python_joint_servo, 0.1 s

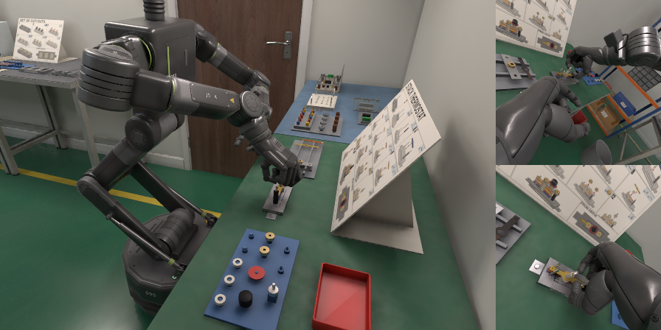R joints 106 58 -119 112 48 -58 76, 511 -288 38, 0 -6 -100, 99 -11 0, 6, tips 17 31 106, 18 60 108, 6 44 69, -10 41 62, -22 40 56. L joints 53 27 -81 104 76 -9 59, 368 -153 69, -42 -88 -21, -90 43 0, 19, tips 15 -23 125, 15 -71 125, 6 -44 74, -10 -40 66, -21 -39 60. Torso joints 254. Base. Camera 628 -962 491, -25 83 -50, 95 30 1
right.servo_j([1.848, 1.013, -2.085, 1.958, 0.845, -1.015, 1.332])
right.gripper.move(0.006)
right.move_thumb(0.017, 0.031, 0.106)
right.move_index(0.018, 0.060, 0.108)
right.move_middle(0.006, 0.044, 0.069)
right.move_ring(-0.010, 0.041, 0.062)
right.move_little(-0.022, 0.040, 0.056)
left.servo_j([0.927, 0.472, -1.407, 1.817, 1.326, -0.157, 1.027])
left.gripper.move(0.019)
left.move_thumb(0.015, -0.023, 0.125)
left.move_index(0.015, -0.071, 0.125)
left.move_middle(0.006, -0.044, 0.074)
left.move_ring(-0.010, -0.040, 0.066)
left.move_little(-0.021, -0.039, 0.060)
torso.move(0.254)
base.move(0.000, 0.000, 0.000)

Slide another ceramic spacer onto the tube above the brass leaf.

right.servo_j([1.942, 1.052, -2.066, 1.978, 0.970, -1.023, 1.255])
right.gripper.move(0.008)
right.move_thumb(0.017, 0.029, 0.106)
right.move_index(0.018, 0.063, 0.107)
right.move_middle(0.006, 0.044, 0.071)
right.move_ring(-0.010, 0.040, 0.064)
right.move_little(-0.021, 0.039, 0.058)
left.servo_j([0.923, 0.472, -1.398, 1.822, 1.314, -0.165, 1.036])
left.gripper.move(0.020)
left.move_index(0.014, -0.071, 0.125)
left.move_middle(0.006, -0.044, 0.075)
left.move_ring(-0.010, -0.041, 0.066)
torso.move(0.253)
